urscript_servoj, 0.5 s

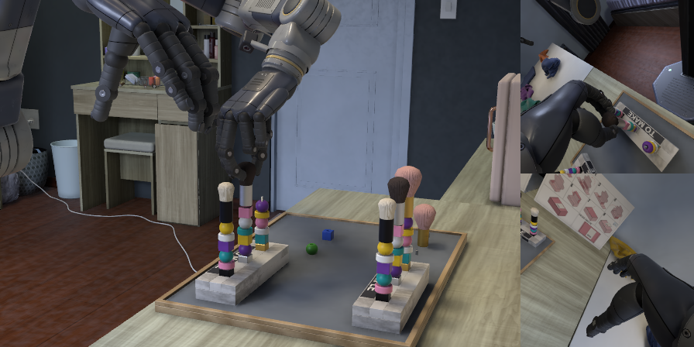R joints 0 28 12 119 2 -111 -12, 460 -244 1098, 0 0 -100, 100 0 0, 96, tips 15 -12 123, 21 106 124, 4 106 125, -13 107 122, -28 104 102. L joints 40 65 -90 85 100 -75 -74, 416 76 977, 0 0 -100, 40 91 0, 18, tips 15 -28 124, 24 -61 125, 6 -62 125, -10 -42 56, -22 -41 51. Torso joints 698. Base. Camera 822 -856 1198, -37 90 -22, 92 38 1
servoj([-0.0029, 0.4924, 0.2167, 2.0825, 0.0314, -1.9312, -0.2020]) # right
rq_move(0) # right
set_thumb([0.015, -0.012, 0.123]) # right
set_index([0.021, 0.106, 0.124]) # right
set_middle([0.004, 0.106, 0.125]) # right
set_ring([-0.013, 0.107, 0.122]) # right
set_little([-0.028, 0.104, 0.102]) # right
servoj([0.6995, 1.1263, -1.5757, 1.4817, 1.7398, -1.3102, -1.2904]) # left
rq_move(206) # left
set_thumb([0.015, -0.028, 0.124]) # left
set_index([0.024, -0.061, 0.125]) # left
set_middle([0.006, -0.062, 0.125]) # left
set_ring([-0.010, -0.042, 0.056]) # left
set_little([-0.022, -0.041, 0.051]) # left
set_torso([0.698])
set_base([0.000, 0.000, 0.0000])

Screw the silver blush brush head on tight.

servoj([-0.0034, 0.4905, 0.2169, 2.0861, 0.0320, -1.9326, -0.2015]) # right
servoj([0.3815, 1.2302, -1.5721, 1.1845, 1.8509, -1.6894, -1.9519]) # left
rq_move(245) # left
set_thumb([0.015, -0.043, 0.120]) # left
set_index([0.023, -0.055, 0.123]) # left
set_middle([0.006, -0.056, 0.123]) # left
set_little([-0.021, -0.041, 0.051]) # left
set_base([0.000, 0.000, -0.0002])
